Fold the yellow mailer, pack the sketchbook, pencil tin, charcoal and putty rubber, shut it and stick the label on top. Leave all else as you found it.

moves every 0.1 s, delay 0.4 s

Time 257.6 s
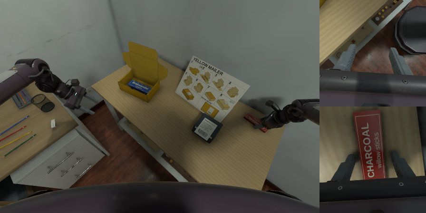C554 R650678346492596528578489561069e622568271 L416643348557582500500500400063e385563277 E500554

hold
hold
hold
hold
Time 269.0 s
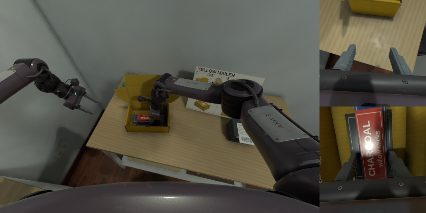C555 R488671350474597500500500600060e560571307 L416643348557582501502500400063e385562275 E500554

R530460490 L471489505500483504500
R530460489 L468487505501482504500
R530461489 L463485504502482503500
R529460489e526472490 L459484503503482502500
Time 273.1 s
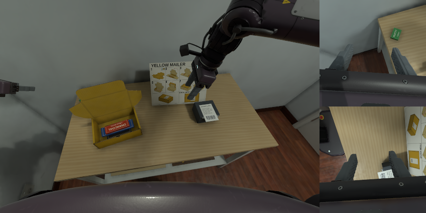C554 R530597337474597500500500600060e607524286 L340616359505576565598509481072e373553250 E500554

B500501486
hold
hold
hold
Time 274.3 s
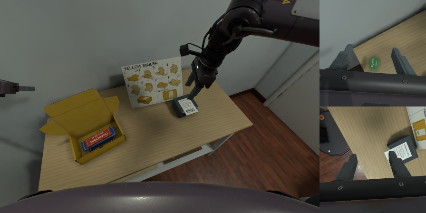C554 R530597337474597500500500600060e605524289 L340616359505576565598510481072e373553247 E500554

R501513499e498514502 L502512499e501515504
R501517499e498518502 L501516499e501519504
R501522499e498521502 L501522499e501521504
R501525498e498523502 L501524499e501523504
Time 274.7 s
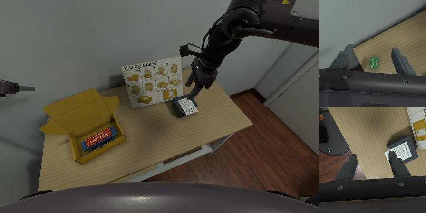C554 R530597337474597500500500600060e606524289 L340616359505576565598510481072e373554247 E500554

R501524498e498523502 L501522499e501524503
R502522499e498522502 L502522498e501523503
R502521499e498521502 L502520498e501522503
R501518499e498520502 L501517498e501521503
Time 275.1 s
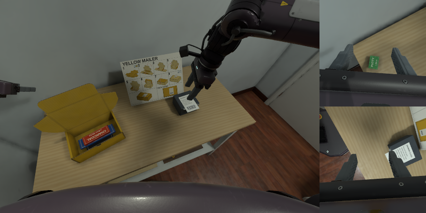C554 R530598337474597500500500600060e605523289 L340617359505576565598510481072e373552247 E500554

R501518499e498520502 L501518498e501521504
R501518499e498519502 L501518499e501520504
R501519499e498519502 L501518499e501520504
R501518499e498518502 L501517499e501520504
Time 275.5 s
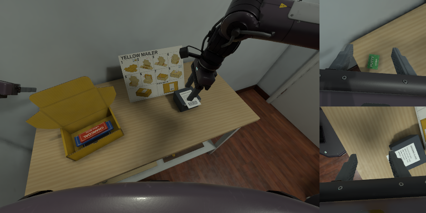C554 R530599337474597500500500600060e606525289 L340618359505576565598510481072e373554247 E500554

R501515498e498517501 L501515499e501519504
R501517498e498518501 L501516499e501520503
R501520499e498520502 L501518498e501521503
R501519499e498519502 L502518498e501520503
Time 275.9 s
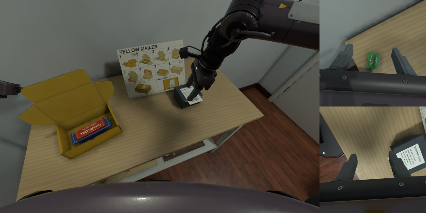C554 R530600337474597500500500600060e606524289 L340618359505576565598510481072e373553247 E500554

R501517499e498518502 L502516499e501519503
R501516499e498518502 L501516499e501519504
R501516499e498517502 L501516499e501519504
R501515499e498516501 L501515499e501518503
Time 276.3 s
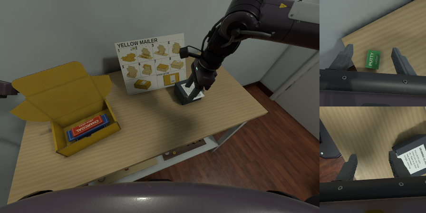C554 R530599337474597500500500600060e606525289 L340618359505576565598510481072e373554248 E500554

R501515499e497517501 L501514499e500518503
R501512499e497516501 L501510499e500519503
R501507499e498510501 L501505499e501513503
hold
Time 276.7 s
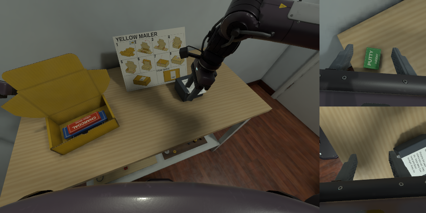C554 R530599337474597500500500600060e606524289 L340618359505576565598510481072e373553248 E500554

L501499499
hold
hold
hold
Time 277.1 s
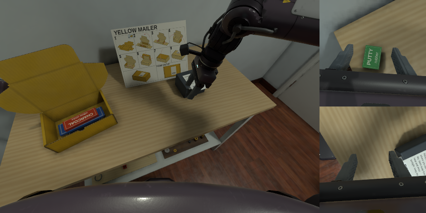C554 R530597337474597500500500600060e605524289 L340615359505576565598510481072e373553247 E500554

L500509497500500500491
L498519495
L498521496
L500518498
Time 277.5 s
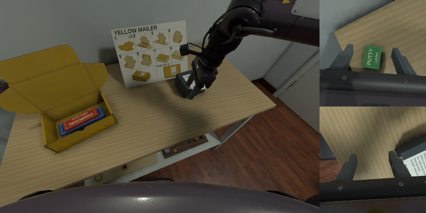C554 R530597337474597500500500600060e605524289 L340616359505576565598510481072e373554248 E500554

L502513499
L501508499
hold
L501500499
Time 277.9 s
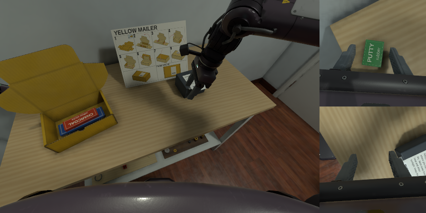C554 R530597337474597500500500600060e605524289 L339624358505576565598509481063e373555248 E500554

hold
L501499499500500500465
hold
hold
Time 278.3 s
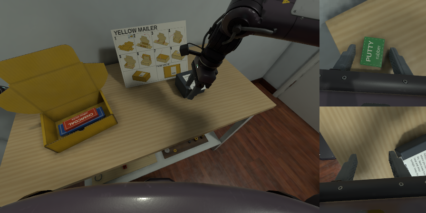C554 R530597337474597500500500600060e605524289 L339627358505576565598509481063e373556248 E500554

hold
hold
hold
hold
hold
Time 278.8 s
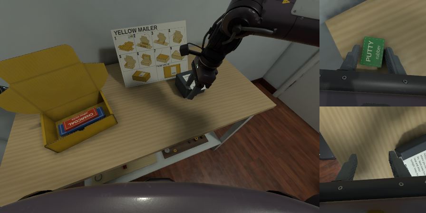C554 R530597337474597500500500600060e605524289 L339627358505576565598509481042e373556249 E500554

hold
hold
L501498499
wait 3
R501498499 L501497499
R501494499e498495502 L501493499e501495502
R501488499e498488502 L501487498e501488502
R501483499e498483502 L501481498e501483503
R501479498e498480502 L501478498e501482503
R501474498e498478501 L501473499e501480503
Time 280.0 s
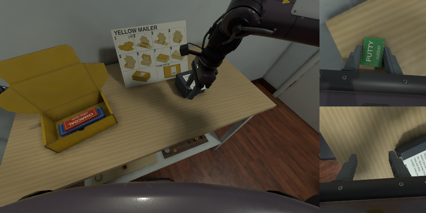C554 R530597337474597500500500600060e605524289 L339627358505576565598509481040e373556248 E500554

R501475499e497478501 L501475499e501480503
R501480499e497481502 L501479499e501483503
R500481499e498482503 L501481499e501484503
R501480499e498480502 L501480499e501481503
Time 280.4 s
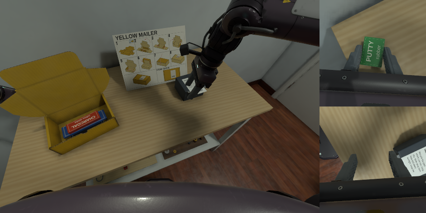C554 R530597337474597500500500600060e605524289 L339626358505576565598509481040e373556248 E500554

R501479499e498480502 L501478499e501481503
R501479499e498480502 L501477499e501481503
R501479499e498480502 L501478498e501481503
R501481499e498481502 L501480499e501482503
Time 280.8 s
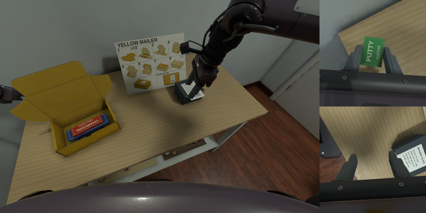C554 R530596337474597500500500600060e605523289 L339625358505576565598509481040e373556248 E500554

R501481499e498481502 L501481499e501483503
R501481499e498481502 L501480499e501483503
R501480499e498481502 L501479499e501482503
R501481498e498482502 L501480499e501483503
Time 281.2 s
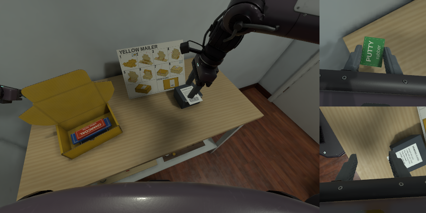C554 R530595337474597500500500600060e605523289 L339625358505576565598509481040e373555248 E500554

R501482498e498482502 L502481499e501484503
R501482499e498482502 L502481498e501483503
R501483499e498482503 L501481499e501483503
R501487499e498483503 L501485499e501484505
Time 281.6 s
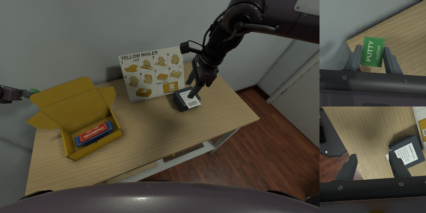C554 R530595337474597500500500600060e605523289 L339625358505576565598509481040e373555248 E500554

R501492499e498489503 L501491499e501490504
L501496499
hold
hold
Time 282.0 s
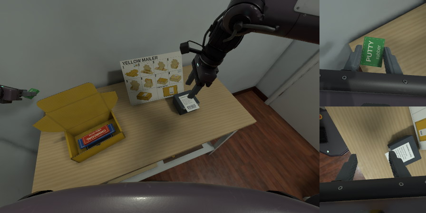C554 R530596337474597500500500600060e605523289 L339625358505576565598509481040e373555248 E500554

hold
hold
B500500506
B500500519
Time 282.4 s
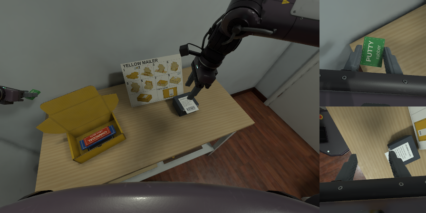C554 R530597337474597500500500600060e605524289 L339627358505576565598509481040e373556248 E500554

B499500535
B499500548
B498500558
B498500565
R502499498 B498500568
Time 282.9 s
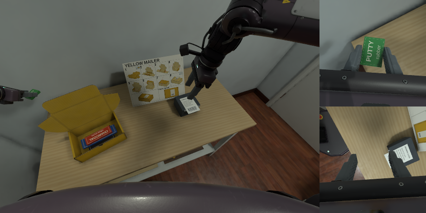C554 R530597337474597500500500600060e605524289 L339627358505576565598509481040e372555248 E500554

B499500567
B499500561
B499499552
B499499541
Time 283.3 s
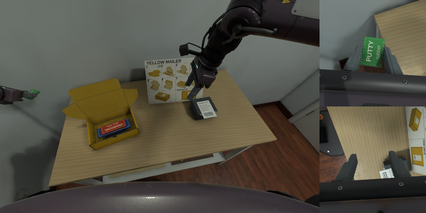C554 R530597337474597500500500600060e605524289 L339627358505576565598509481040e373555248 E500554

B499500528
B500501512
hold
hold
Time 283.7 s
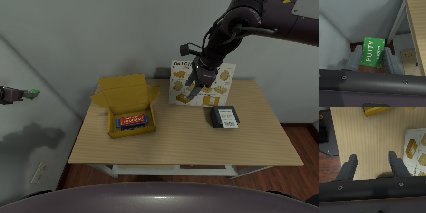C554 R530597337474597500500500600060e606524289 L339627358506576565598509481040e373555248 E500554

hold
hold
hold
hold
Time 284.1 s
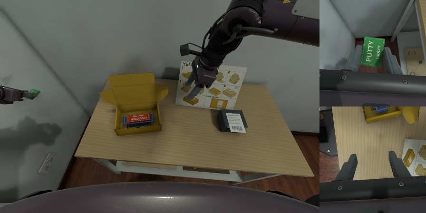C554 R530597337474597500500500600060e606524289 L339627358506576565598509481040e373555248 E500554

hold
hold
L523503494498507501500
L544507489496514501500
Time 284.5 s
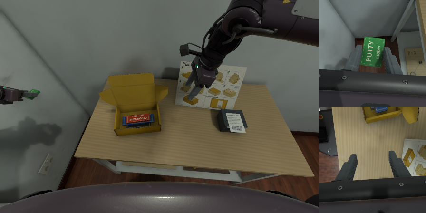C554 R530597337474597500500500600060e605524289 L339627358505576565598509481040e373555248 E500554

L550507488495516501500
L550507488495516501500
L551508488495517501500
L550509488495517501500
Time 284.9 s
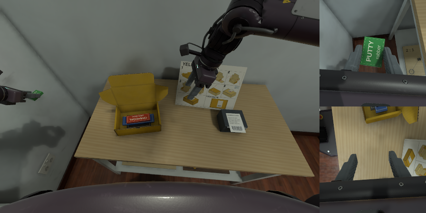C554 R530597337474597500500500600060e606524289 L346628356510578562596509473040e373555247 E500554

L549508488495516501500
L549507488496515501500
L549506488497512500500
L549506488498509499500
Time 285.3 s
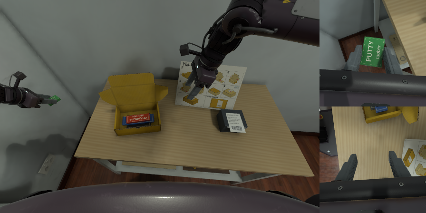C554 R530597337474597500500500600060e605524289 L368632352523582552586508450040e372554245 E500554

L549505488499507499500
L548505489500507499500
L548505489499507499500
L548505489499507499500
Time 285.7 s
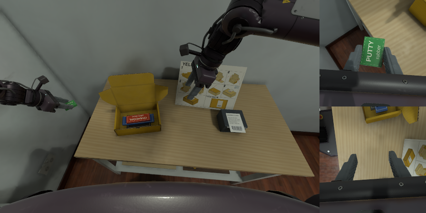C554 R530597337474597500500500600060e605524289 L387635348531585542575506434040e372555245 E500554

L549505491499508499500
L549506494500510498500e504506517
L549506498500512497500e507510524
L549505502501514496500e509514526
